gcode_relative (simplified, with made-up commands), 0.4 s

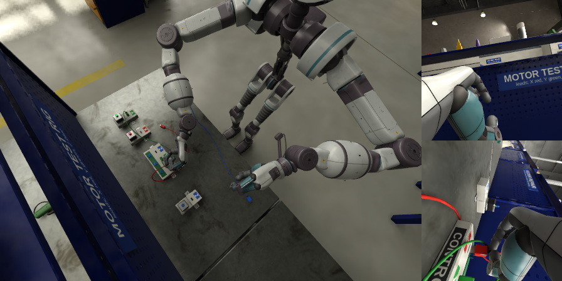R 830 57 947, 92 -9 -37, 15 98 14, 0, tips 21 46 133, 28 63 136, 9 54 84. L 697 347 1267, 66 -38 -65, -74 -17 -65, 18, tips 24 -32 133, 25 -85 135, 9 -55 92. Base. Camera 887 359 1969, -30 -25 -92, -77 64 8

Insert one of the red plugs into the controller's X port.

T1 G91 G1 X1.9 Y-0.3 Z-3.1 A0.0 B-0.7 C-0.4 S0.0
T2 G91 G1 X0.0 Y0.0 Z0.0 A0.0 B0.0 C0.0 S18.0
